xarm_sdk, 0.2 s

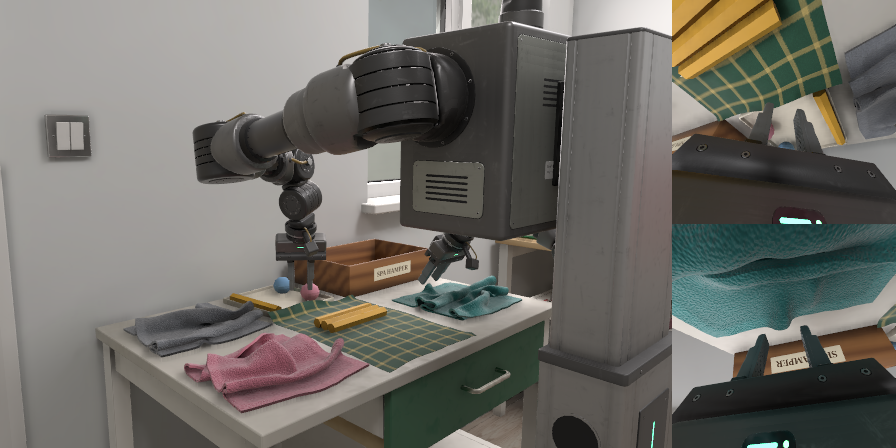R 490 -352 44, 57 0 -82, -1 100 0, 45. L 571 16 76, 22 -16 -96, 60 80 0, 30. Base. Camera -420 796 410, 74 -66 -15, -67 -74 0
right.set_servo_cartesian([490.2, -352.3, 43.7, -180.0, 35.1, -179.6])
right.set_gripper_position(349)
left.set_servo_cartesian([570.6, 15.8, 75.8, 179.8, 15.8, 143.0])
left.set_gripper_position(230)
base.move(0.0, 0.0, 0.0)

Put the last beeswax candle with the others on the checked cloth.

right.set_servo_cartesian([490.3, -352.6, 43.9, -180.0, 35.1, -179.6])
left.set_servo_cartesian([589.7, 29.3, 75.6, 179.8, 15.8, 153.0])
